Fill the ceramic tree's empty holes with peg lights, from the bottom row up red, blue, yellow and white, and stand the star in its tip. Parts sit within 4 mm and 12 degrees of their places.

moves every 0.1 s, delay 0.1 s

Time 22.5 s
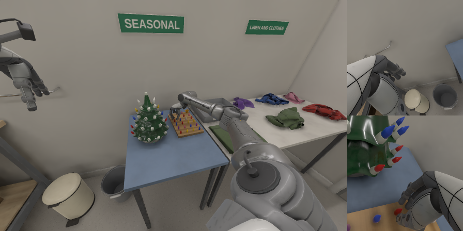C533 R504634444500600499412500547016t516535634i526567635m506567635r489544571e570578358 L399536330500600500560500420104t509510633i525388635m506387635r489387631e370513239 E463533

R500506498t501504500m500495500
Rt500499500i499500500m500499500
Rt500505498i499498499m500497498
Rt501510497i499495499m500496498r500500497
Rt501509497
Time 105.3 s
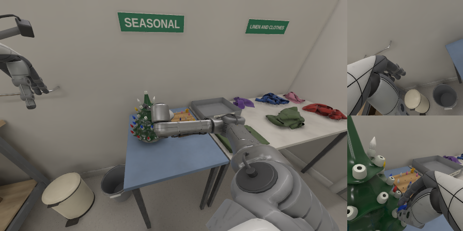C533 R483605393467589532558493581004t517541634i526563635m507559635r489546561e570585356 L399535330500600500560500420104t509510633i525388635m506387635r489387631e371512240 E463533

R500500499t498507497
R499502499t498506498i499495499m500499500
R498503500t498504499i499496499
R498503500t499502500i500499500m500499500
Rt500501500i500501500m500500499
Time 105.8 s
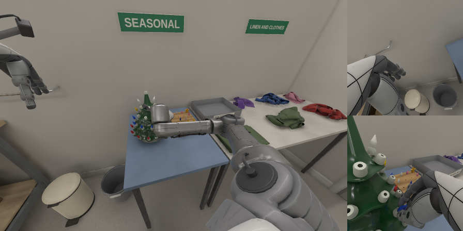C533 R482607393467589532558493581005t517540634i526563636m507559635r489546561e570585356 L399535330500600500560500420104t509510633i525388635m506387635r489387631e370512240 E463533

Rt500499500m500501500
Ri500501500m500502500
R500500499t500499500
R500499498t500497500i500503500m500504500
R502493497t499493500i500507499m500508500r500499503
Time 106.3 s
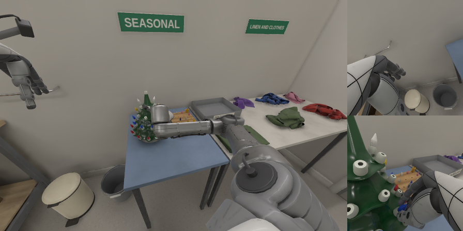C533 R482607393467589532558493581008t517539634i526565636m507561635r489546561e570585356 L399535330500600500560500420104t509510633i525388635m506387635r489387631e371512240 E463533

R506485496t499493500i499507499m500508500r500498506
R512476494500499499500i499504500m500506500r500497507
R519472496500497498500i500500501r500498507e519469502
R528485507499492494500t500499500i500498500e534458497
R533502519498488490500i500498500r500500503e541465490
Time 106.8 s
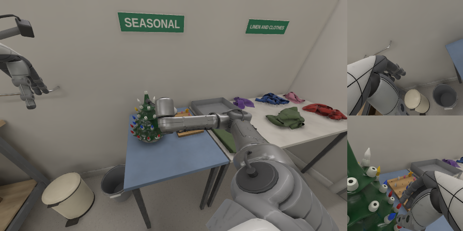C533 R489598392468589531555491583023t515532634i526572636m507570635r489543569e575578356 L399535330500600500560500420104t509510633i525388635m506387635r489387631e371512240 E463533

R530512527497485489500
R523514531497484489500
R518514533497485489500e516494492
R515515535498485490500
R514515537498484491500
